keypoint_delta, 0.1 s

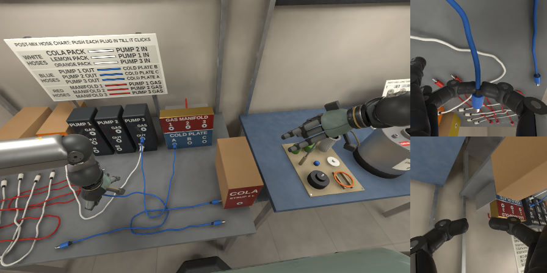R 328 409 404, -44 75 49, -74 0 -67, 25, tips 0 -22 129, 23 102 130, 0 21 130, -23 101 131. L -397 625 258, -30 95 11, -22 5 -98, 3, tips 0 11 128, 23 -79 145, 0 -9 130, -23 -78 146. Base. Camera 738, 0 75 67, 100 0 0

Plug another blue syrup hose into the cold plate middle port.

R500500500503500503497500497t500500500i500502498m500500501r500502498 L538494520505501517508501506t500491494i500501501m500516490r500501500 B500500500
